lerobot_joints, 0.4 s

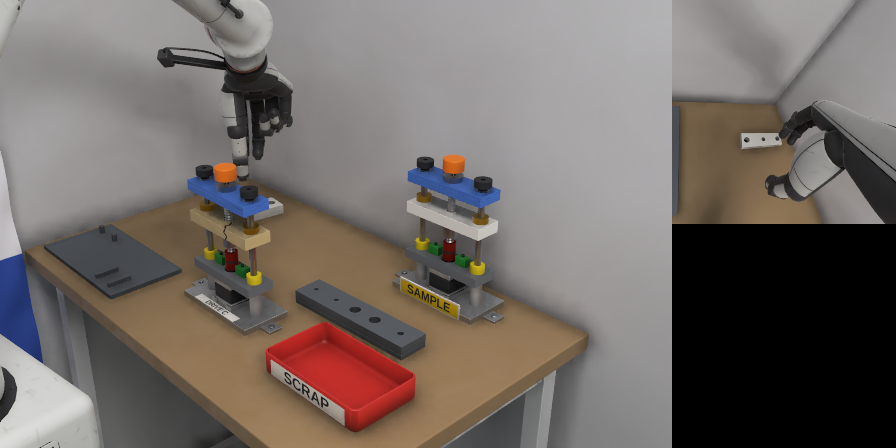R joints -14 32 90 26 31 -59, 723 247 155, 0 0 -100, 78 63 1, 76, tips 22 20 177, 34 118 178, 9 116 178, -14 57 94, -30 56 85. Torso joints 531. Base. Camera -166 -754 651, 67 61 -42, 66 -75 -1
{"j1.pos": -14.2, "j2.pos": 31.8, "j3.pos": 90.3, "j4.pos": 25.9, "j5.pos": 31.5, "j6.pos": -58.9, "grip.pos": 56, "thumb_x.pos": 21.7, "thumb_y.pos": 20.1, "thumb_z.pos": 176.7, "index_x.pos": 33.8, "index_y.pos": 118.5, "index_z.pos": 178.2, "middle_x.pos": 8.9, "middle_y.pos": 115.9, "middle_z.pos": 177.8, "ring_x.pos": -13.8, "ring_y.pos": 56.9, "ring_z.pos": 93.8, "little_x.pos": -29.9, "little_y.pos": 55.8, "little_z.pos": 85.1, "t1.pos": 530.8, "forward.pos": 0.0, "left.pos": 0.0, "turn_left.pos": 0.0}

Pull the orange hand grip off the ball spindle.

{"j1.pos": -15.3, "j2.pos": 21.0, "j3.pos": 97.1, "j4.pos": 8.5, "j5.pos": 30.5, "j6.pos": -32.4, "grip.pos": 36, "thumb_x.pos": 21.7, "thumb_y.pos": 33.2, "thumb_z.pos": 176.7, "index_x.pos": 33.9, "index_y.pos": 100.5, "index_z.pos": 178.2, "middle_x.pos": 8.8, "middle_y.pos": 103.3, "middle_z.pos": 177.8, "ring_x.pos": -13.9, "ring_y.pos": 57.0, "ring_z.pos": 94.0, "little_x.pos": -29.5, "little_y.pos": 55.9, "little_z.pos": 85.0, "t1.pos": 530.7, "forward.pos": -0.1, "left.pos": 0.0, "turn_left.pos": 0.0}
